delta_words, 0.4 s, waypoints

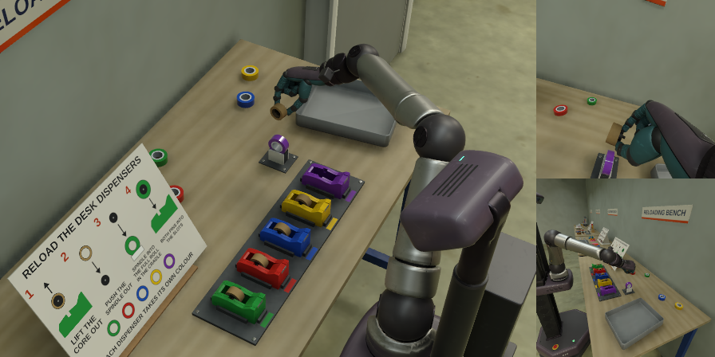R 42 1260 1478, -41 90 -18, -75 -22 62, 10, tips 15 30 124, 16 65 126, 7 44 65, -10 42 58, -22 41 53. Base. Camera 1440, 0 72 70, 100 0 0

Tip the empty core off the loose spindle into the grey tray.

R right 61 down 16 away 92 tipaway 5 cw 5 tipleft 6 close 10t501507498i501493498m500500501r500500500l500500500
